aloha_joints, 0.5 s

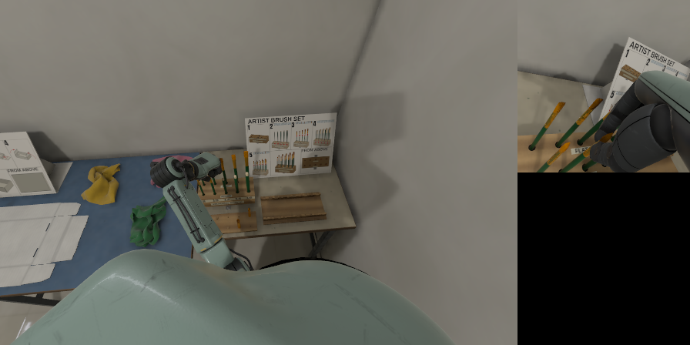R joints -76 18 103 -39 -98 55, 336 505 974, 9 4 -99, 99 13 10, 0, tips 19 45 149, 22 67 151, 8 54 79, -14 50 70. Torso joints 707. Base. Head 40 54. Camera 86 47 1677, 45 37 -81, 64 -77 0
[-1.324, 0.314, 1.797, -0.679, -1.716, 0.957, 0.00, 0.019, 0.045, 0.149, 0.022, 0.067, 0.151, 0.008, 0.054, 0.079, -0.014, 0.050, 0.070, 0.707, 0.000, 0.000, 0.000, 0.692, 0.951]

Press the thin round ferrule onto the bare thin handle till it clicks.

[-1.324, 0.315, 1.795, -0.679, -1.716, 0.957, 0.06, 0.019, 0.037, 0.149, 0.021, 0.076, 0.151, 0.008, 0.054, 0.081, -0.014, 0.049, 0.073, 0.707, 0.000, 0.000, 0.000, 0.690, 0.951]
